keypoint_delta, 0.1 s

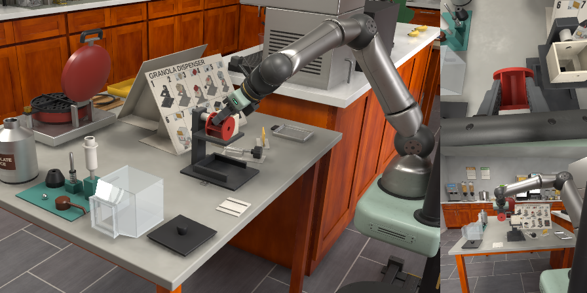R 20 467 1250, -58 73 35, 51 -1 86, 34. Base. Camera 709, 2 41 91, 100 -4 0

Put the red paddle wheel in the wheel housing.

R498466537506500509496500492 B500500500
